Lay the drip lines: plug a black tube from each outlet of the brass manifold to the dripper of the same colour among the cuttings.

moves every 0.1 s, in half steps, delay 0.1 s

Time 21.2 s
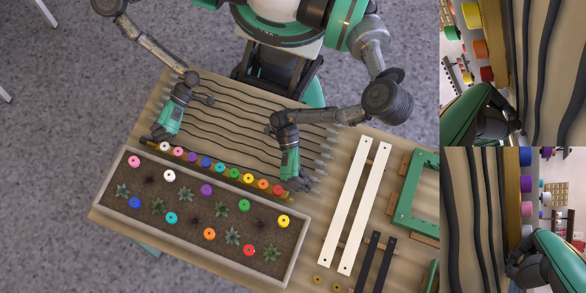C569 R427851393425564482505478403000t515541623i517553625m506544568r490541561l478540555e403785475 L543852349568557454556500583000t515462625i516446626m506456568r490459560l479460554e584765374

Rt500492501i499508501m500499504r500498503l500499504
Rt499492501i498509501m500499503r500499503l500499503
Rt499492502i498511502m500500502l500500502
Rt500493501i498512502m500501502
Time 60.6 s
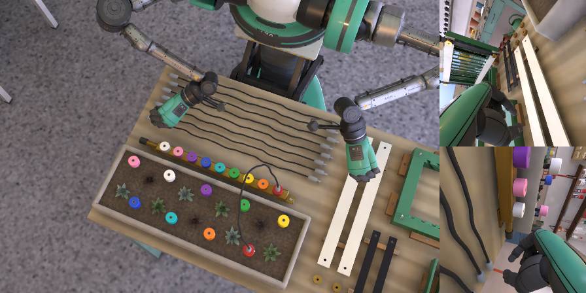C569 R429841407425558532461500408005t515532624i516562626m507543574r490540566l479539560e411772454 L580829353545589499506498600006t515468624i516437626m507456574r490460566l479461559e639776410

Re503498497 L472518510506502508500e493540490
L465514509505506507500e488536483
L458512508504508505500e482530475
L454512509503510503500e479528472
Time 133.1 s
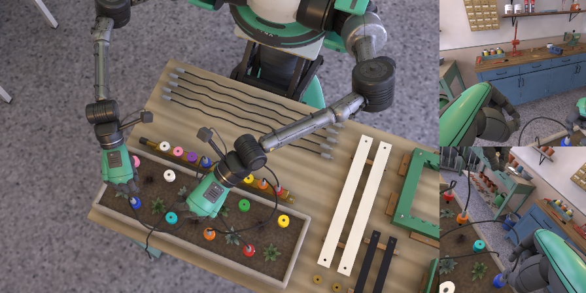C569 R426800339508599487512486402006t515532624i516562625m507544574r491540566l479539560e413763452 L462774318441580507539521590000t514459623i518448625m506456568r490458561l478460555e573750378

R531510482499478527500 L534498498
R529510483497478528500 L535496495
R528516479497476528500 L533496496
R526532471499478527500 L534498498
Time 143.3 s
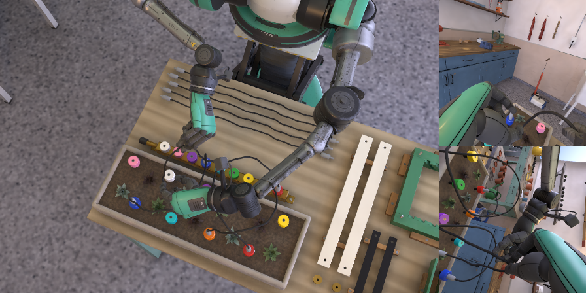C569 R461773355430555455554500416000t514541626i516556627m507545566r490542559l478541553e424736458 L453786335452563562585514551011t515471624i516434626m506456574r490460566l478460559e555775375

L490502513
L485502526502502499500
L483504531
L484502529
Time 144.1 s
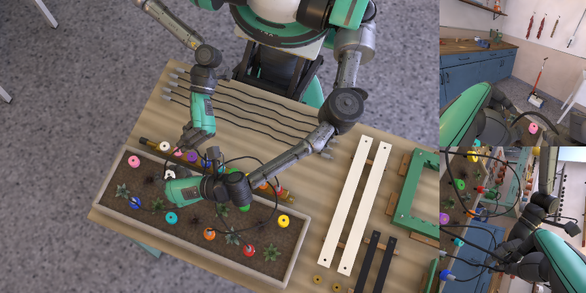C569 R461773355430555455554500416000t514541626i516556627m507545566r490542559l478541553e424736458 L449788342453562562585513551011t515471624i516434626m506456574r490460566l478460559e558776374

hold
Lt500498500i500504500
Lt500495500i500506500
Li500507500
Lt500496500i501507500
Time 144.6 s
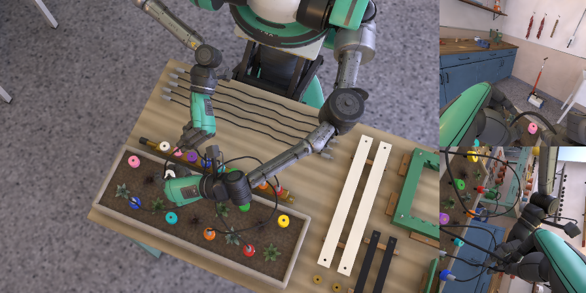C569 R461773355430555455554500416000t514541626i516556627m507545566r490542559l478541553e424736458 L449788343453562562585513551008t515469624i516437626m506456574r490460566l478460559e558776374

Lt500496500i501507500
Lt500496500i501507499
Lt500496500
Lt500495500i501505499
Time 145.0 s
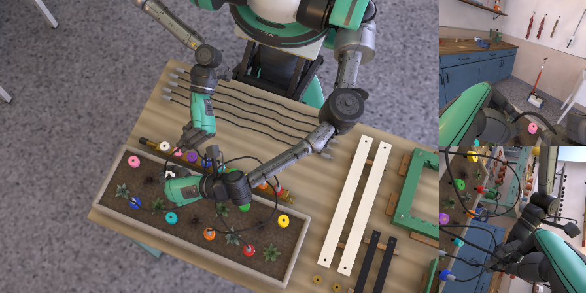C569 R461773355430555455554500416000t514541626i516556627m507545566r490542559l478541553e424736458 L449788343453562562585513551000t515464624i516445626m506456574r490460566l478460559e558776374

Lt500495500i501506499
Lt500494499
Lt500492499i501507498
Lt500493498i501507498r500500499
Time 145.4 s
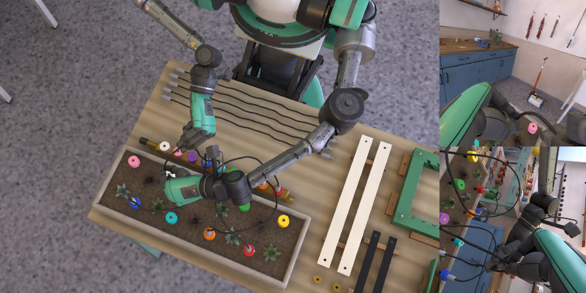C569 R461773355430555455554500416000t514541626i516556627m507545566r490542559l478541553e424736458 L449788343453562562585513551000t516462625i517447626m506456574r490460566l478460559e558776374

Lt500488496i501512496m500500497r500500497l501500498
Lt501484494i503517494
Li503516494m500500497r500500497l501500497
Lm500500497r500500497
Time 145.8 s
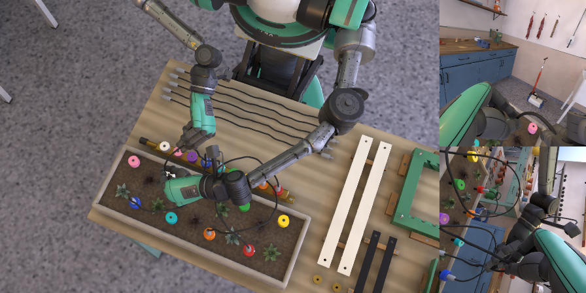C569 R461773355430555455554500416000t514541626i516556627m507545566r490542559l478541553e424736458 L449788343453562562585513551000t516460625i519448626m506456572r490460564l479460558e558776374

Lm500500497r500500497l501500498
Lt498485494m500500497r500500497l500500498
Lm500500497r500500497l500500498
Lm500500497l500500498
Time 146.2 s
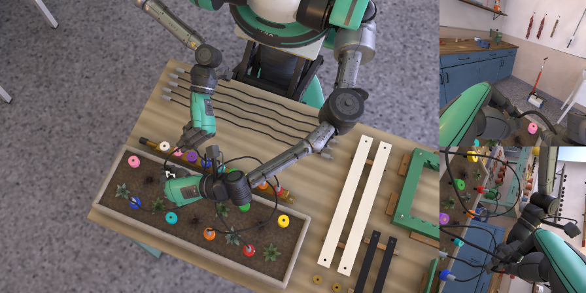C569 R461773355430555455554500416000t514541626i516556627m507545566r490542559l478541553e424736458 L449788343453562562585513551000t518460625i521448626m506456568r490460561l479460555e558776374

Lm500500497r500499498l500499498
Lm500500497l500499498
Rt502510497i502488497l500500501 Lm500499498r500499498
Rt502503498i501494498m500499503r500500502l500500502 Lr499499499l500499499
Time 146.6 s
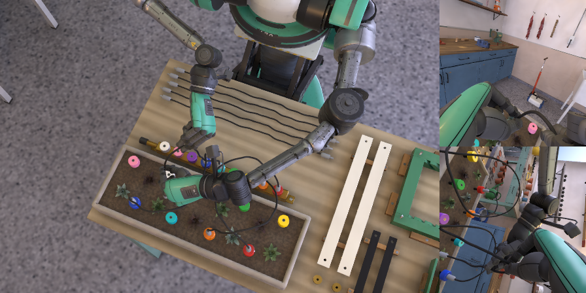C569 R461773355430555455554500416000t514541626i516556627m507545566r490542559l478541553e424736458 L449788343453562562585513551000t518461625i521448626m507456564r491460558l479459553e558776374

Rt501495499i500502499m500500506l500499503 Lm500499499l500499499
Rt501493498i499507499m500500506r500497504 Lr499498499
Rt501494498i499510499m500500505r500498504
Rr500499505l500500502
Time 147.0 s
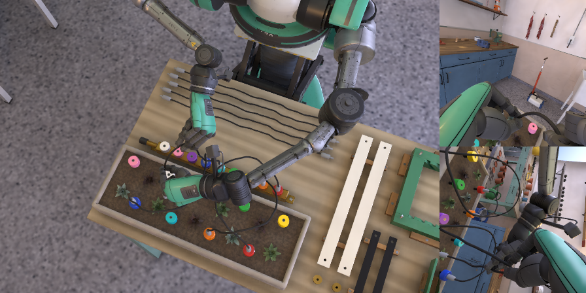C569 R461773355430555455554500416000t515536625i516555627m507544571r490541562l478540556e424736458 L449788343453562562585513551000t518461625i521448626m506455563r490458557l478458551e558776374

Rt500498500i500503500r500500502
Rr500500502
R503496503l501500502 L500498500
R515488509
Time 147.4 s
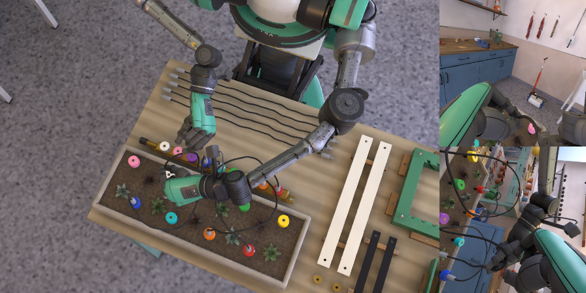C569 R461773355430555455554500416006t515532624i516562625m507544574r490540566l478540558e424736458 L449788343453562562585513551000t518461625i521448626m506455563r490457556l478458551e558776374

R523480518499502498500 L501496502
R526472528499504494500e507482512 L501494502
R513472534501506487500e499486522 L501492502
R489480533499512478500 L501492502499498498500
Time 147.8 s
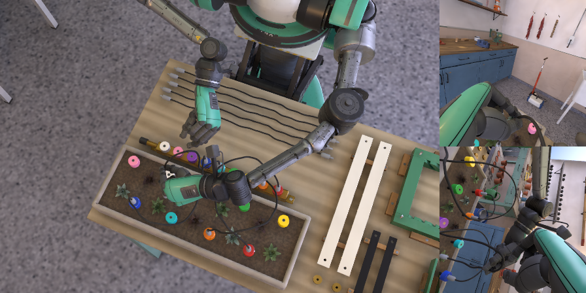C569 R465769359431557456553498415006t515532624i516562626m507544574r490540567l479540559e425734459 L449787343453562562585513551000t518461625i521448626m506455563r490457556l478458551e558776374

R467492530499516472500 L500494500
R455496527499518468500 L498494501500496500500
R451500528501518467500 L498496501500494500500
R451500528501518467500 L503494501500494500500
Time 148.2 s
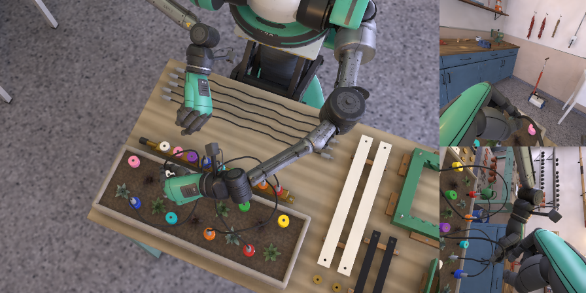C569 R460767365439569462542488410006t515532624i516562626m507544574r490540567l479540559e420736466 L448786343452563561584513552000t518461625i521448626m506455563r490457556l478458551e559775374

R452500525499518468500t500497500i499503500e468524542 L503492501498494501500
R453506518499518468500e474524535 L501492502498492501500
R457512510499518468500e477526528 L501492502500492500500
R460520498501516467500e481526517 L502494499500494500500
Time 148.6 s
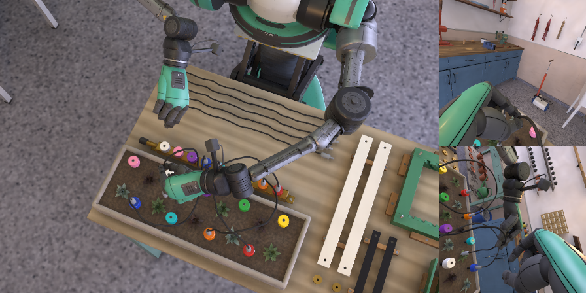C569 R450768371453583469526479406009t515530624i515563626m507544574r490540567l479540559e413742475 L448785343449563558581513557000t518461625i521448626m506455563r490457556l478458551e562774373

R463526490501516467500 L502494499500494500500
R466528487499518468500 L501494502500494500500
R466528487499518468500 L501492502500494500500
R466528487499518468500 L501492502500494500500
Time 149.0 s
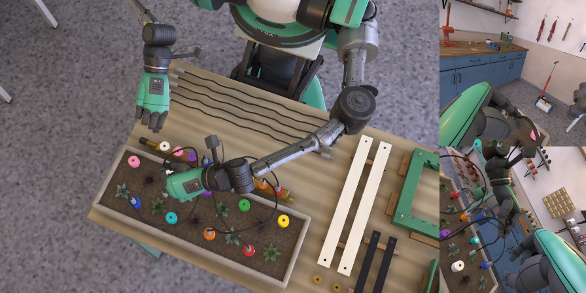C569 R442774370472592473508474404010t515529624i515564626m507544574r490540567l479540559e409748478 L449784343446563556578513560000t518461625i521448626m506455563r490457556l478458551e565772373

R466530487499518468500 L502494499500494500500
R463530486499518468500 L502494499500494500500
R466530487499516468500 L502494499500494500500
R466530487499516468500 L502494499500494500500
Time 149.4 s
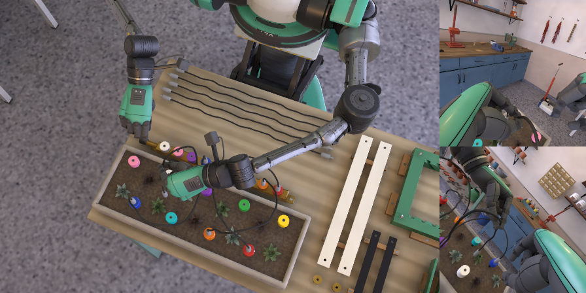C569 R435780367492597475488474404010t515529624i515564626m507544574r490540567l479540559e407754479 L449782343444563553576513564000t518461625i521448626m506455563r490457556l478458551e567771373

R467532484500518470500 L502494499500494500500e510484502
R475536478500518470500 L501494497
R485544472499518468500 L501492497500498500500
R494552461499518468500e502510475 L501496497
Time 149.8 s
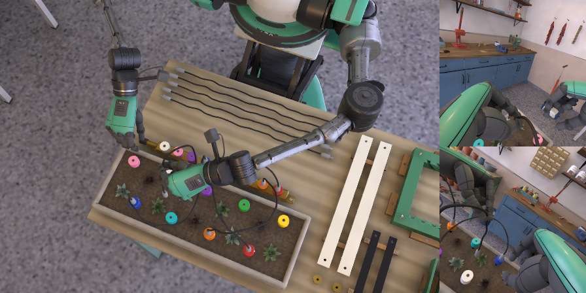C569 R429787363512596475470479407010t515529624i515564626m507544574r490540567l479540559e405758478 L449781342441563551573514567000t518461625i521448626m506455563r490457556l478458551e568768373

R499556454499518468500 L501494497
R505556452499516468500 L503494497
R508560453498516470500 L503492497
R511562456499516472500 L501494497
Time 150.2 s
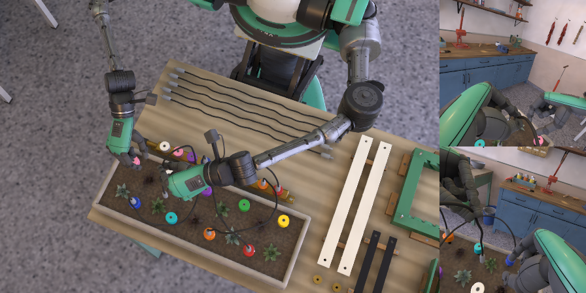C569 R430799353532590472455489412010t515529624i515564626m507544574r490540567l479540559e405762472 L449780341441563551573513567000t518461625i521448626m506455563r490457556l478458551e568768373

R514556463499512478500
R513540475499508487500 L502496499
R510524487499504494500
R505508496498502496500
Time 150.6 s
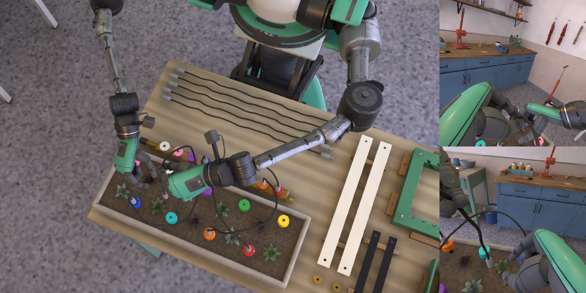C569 R433811345544584468446496416010t515529624i515564626m507544574r490540567l479540559e407766464 L449779341441563551573513567000t518461625i521448626m506455563r490457556l478458551e568768373

R503500501
R501498502
hold
R506500493501500502500e506488493
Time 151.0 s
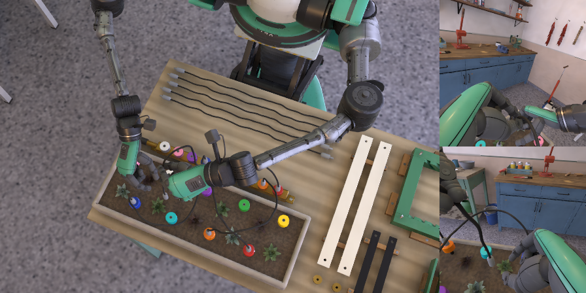C569 R433812344545583467445497417010t515529624i515564626m507544574r490540567l479540559e407767464 L449779341441563551573513567000t518461625i521448626m506455563r490457556l478458551e568768373

R518502481500500504500e512490477
R529504472e516494467
R532508473500500504500
R527502477
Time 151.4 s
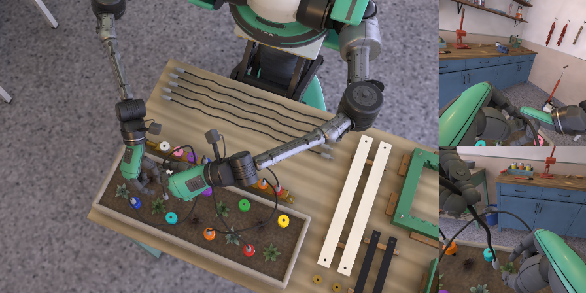C569 R437813341544584467445496417010t515529624i515564626m507544574r490540567l479540559e409766459 L449779341441563551573513567000t518461625i521448626m506455563r490457556l478458551e568768373

R521500484
R516498491
R507498497
hold
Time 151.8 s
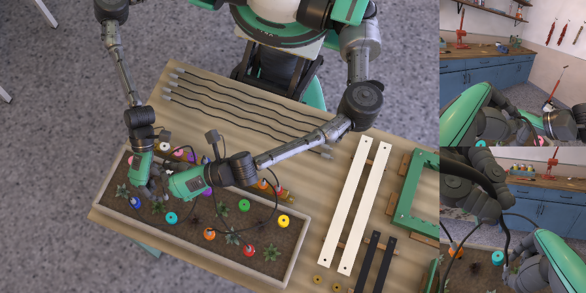C569 R441813337542584467445495417010t515529624i515564626m507544574r490540567l479540559e411765455 L449779341441563551573513567000t518461625i521448626m506455563r490457556l478458551e568768373

hold
R501500497t500505500i501494500
R503500497
Rt500505500i501494500
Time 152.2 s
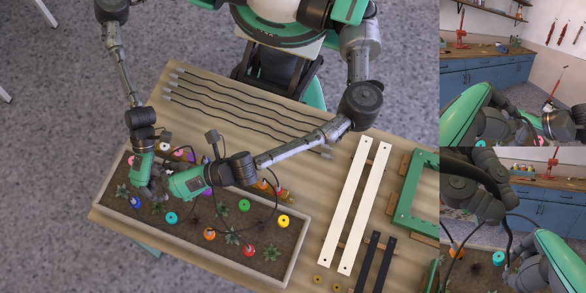C569 R442813336542584467445495417006t515531624i516561626m507544574r490540567l479540559e412765455 L449779341441563551573513567000t518461625i521448626m506455563r490457556l478458551e568768373

Rt500504500i500494500
Rt500504500i500494500
Rt500504500i501494500
Rt500501500
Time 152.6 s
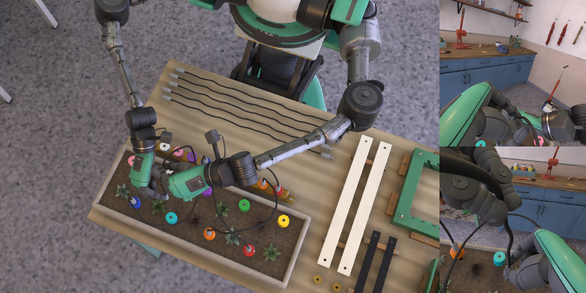C569 R442813336542584467445495417000t515536625i516555626m507544574r490540567l479540559e412765454 L449779341441563551573513567000t518461625i521448626m506455563r490457556l478458551e568768373

Rt500506498i501492497r500501499
Rt500509497i501491497m500500497r500500497l500500498
hold
Rt500511498i501493498m500500497r500500497l500500497
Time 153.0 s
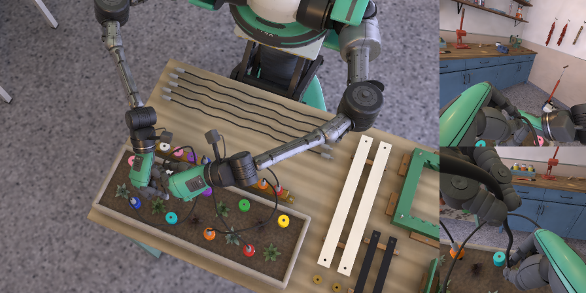C569 R442813336542584467445495417000t515535625i517551625m507544572r490540565l479540558e412765454 L449779341441563551573513567000t518461625i521448626m506455563r490457556l478458551e568768373

Rm500500497r500500497
Rm500500497r500500497l500500498
Ri502491497m500500497r500500497l500501498
Rt501510497m500500497r500501498l500501498
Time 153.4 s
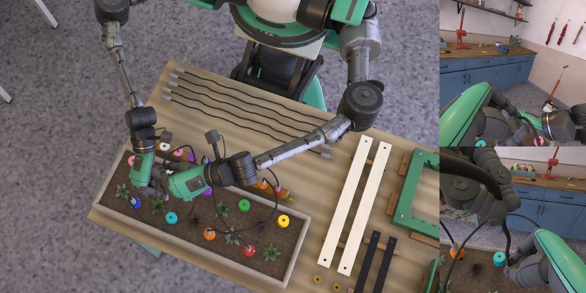C569 R442813336542584467445495417000t515537625i516553626m507544569r490540561l479540555e412765454 L449779341441563551573513567000t518460624i521449626m506455563r490457556l478458551e568768373

Rm500500497r500501498l500501498
Ri501489496
Rr500501499 Lt499487495
Lt498495498i497507497m500501504r500501502l501501502
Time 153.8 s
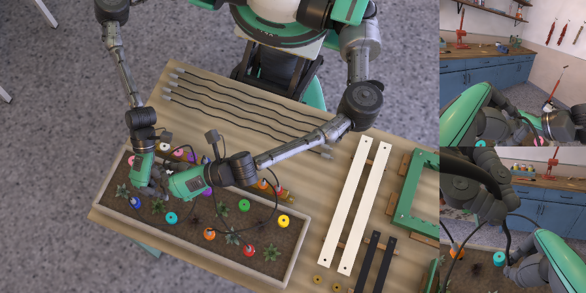C569 R442813336542584467445495417000t515538625i517553626m507544565r490541559l478541553e412765454 L449779341441563551573513567000t518460624i521449626m506455563r490457556l478458551e568768373

Rm500500501 Lt498505499i497495499m500501509r500502507l501501503
Rl501500501 Lt498510500i495488500m500499508r500502509l500502505
Rr499500501 Lt500510500i497487499m500500506l500501503
Rm500500501 Lm500501504r500500504
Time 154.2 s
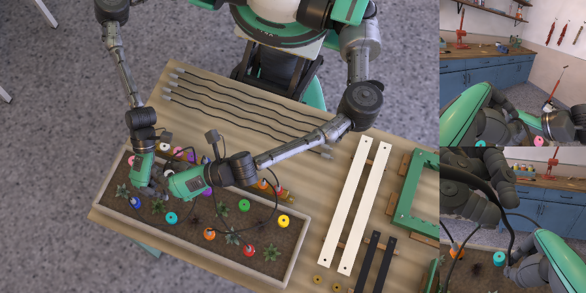C569 R442813336542584467445495417000t515538625i516553626m507544566r490541559l479541553e412765454 L449779341441563551573513567003t515466624i516441625m507455571r490460564l478460556e568768373

Lt500502500i499497500l500500502
Li500500501
R500498500 L502498499
Rm500500501 L508492494l501500502
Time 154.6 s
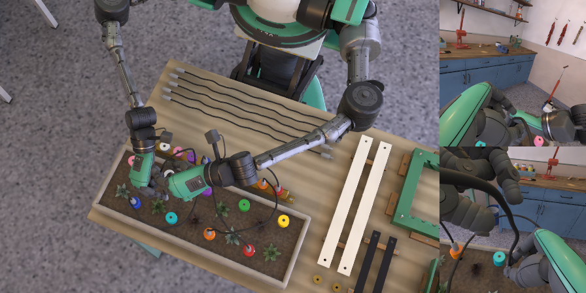C569 R442813336542584467445495417000t515538625i516553626m507544567r490541560l479541554e412765454 L449779341441563551573513567009t515470624i515436626m507457574r490460566l478460558e568768373

R500496500l500499501 L518484486498498501500
R500492500500498500500r500500501 L531474475496494500500
R499490498499496498500 L540470467493490499500
R499490498501492497500 L542472462486482498500
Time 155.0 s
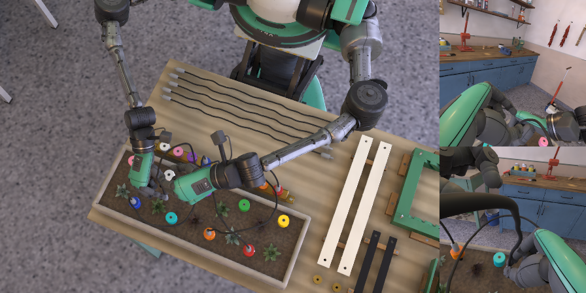C569 R442812336543584467446495416000t515538625i516553626m507544568r490541560l478540555e412765454 L454775337440564548571515569009t515470624i515436626m507457574r490460566l479460559e570767373

R498490496503488497500 L539482454479476498500
R501490487503486497500 L535496450477474497500e536468508
R504490474503488497500 L529512446477472497500
R507488457500488496500 L521524443477470497500
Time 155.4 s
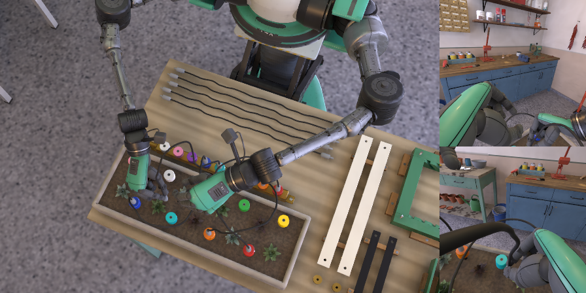C569 R442810334547584473453498412000t515538625i516553626m507544568r490541560l478540555e412767453 L462773325434571526558525578009t515470624i515436626m507457574r490460566l479460559e578761374

R510494448501490497500m500500501 L514534443476470495500
R508500453501492497500 L508534448478472494500
R506504469 L505530456481478497500
R502506486 L502520471487484499500
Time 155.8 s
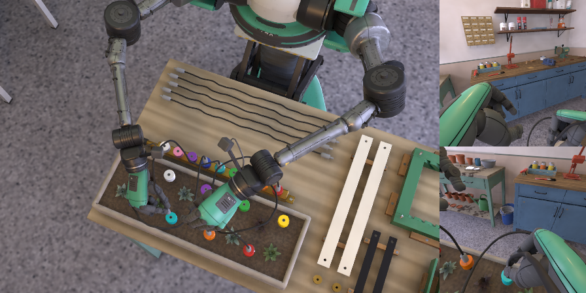C569 R444810324551583477460500408000t515538625i516553626m507544569r490541560l478540555e419770443 L465780312434575500542537583009t515470624i515436626m507457574r490460566l479460559e580755377

R500504496498500501500 L501510487491490500500
L502504495
hold
hold
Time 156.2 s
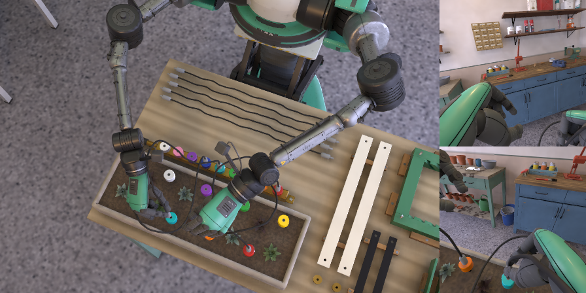C569 R444810323551583477460499408000t515538625i516553626m507544569r490541560l478540555e420772441 L465783309434575492537541583009t515470624i515436626m507457574r490460566l479460559e577750378

L500498500
hold
R501500502
R503502503499500498500
R507508506497500493500
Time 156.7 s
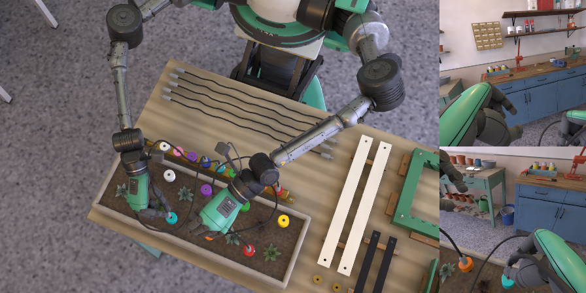C569 R444810323551583477460499408000t515538625i516553626m507544569r490541560l478540555e420772441 L465783309434575492537541584009t515470624i515436626m507457574r490460566l479460559e577750378

R505512507497500493500
R501512502
R497510499
R497510497
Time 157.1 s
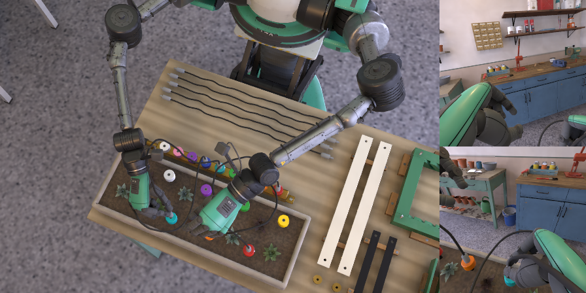C569 R445813323554580475460499408000t515538625i516553626m507544569r490541560l478540555e419774442 L465783309434575492537541583009t515470624i515436626m507457574r490460566l479460559e577750378

R497510497e503500497
R497512499
R498522501502498499500
R498534501504498498500
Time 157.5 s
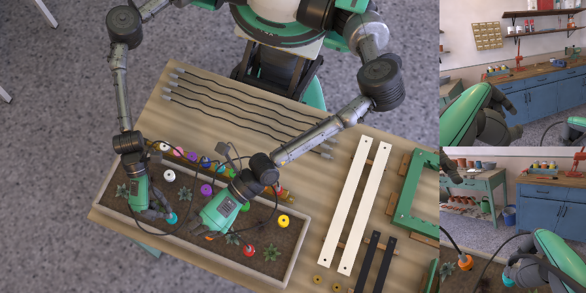C569 R444815323554580475460499408000t515538625i516553626m507544569r490541560l478540555e419774442 L465783309434575492537541583009t515470624i515436626m507457574r490460566l479460559e577750378

R498536501504500498500
hold
R500528500
hold
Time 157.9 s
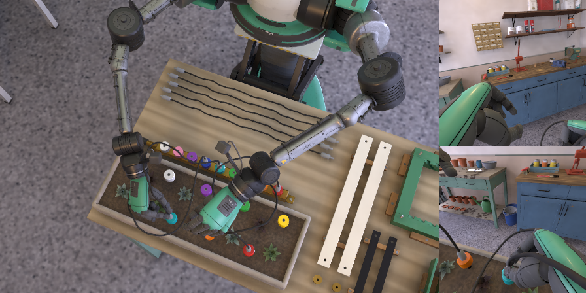C569 R444817323556579475460499408000t515538625i516553626m507544569r490541560l478540555e419776442 L466782310434575492537541583009t515470624i515436626m507457574r490460566l479460559e577750378

hold
hold
hold
R498526501
R498530501
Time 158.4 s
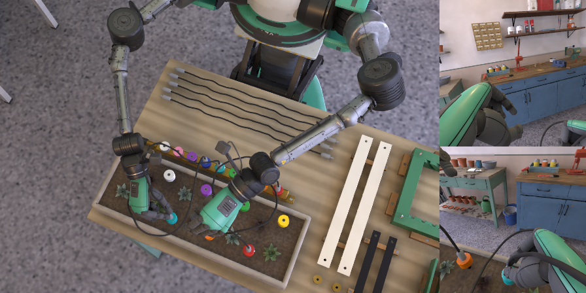C569 R444817323556579475460499408000t515537625i516553626m507544569r490541560l478540555e419776441 L466782309434575492537541583009t515470624i515436626m507457574r490460566l479460559e577750378

R498532501
R498536501
hold
R499534503
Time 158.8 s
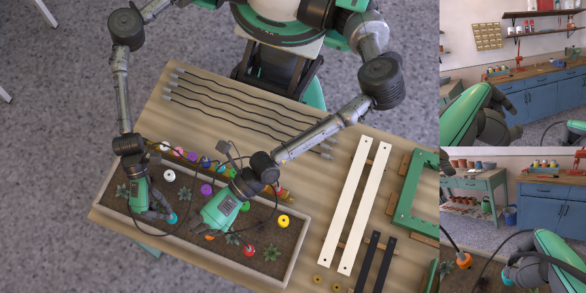C569 R444817323556579475460499408000t516537625i517553626m507544569r490541560l478540555e419777441 L466782310434575492537541583009t515470624i515436626m507457574r490460566l479460559e577750378

R499518503
R498502501
R498500501
R498500501503500501500
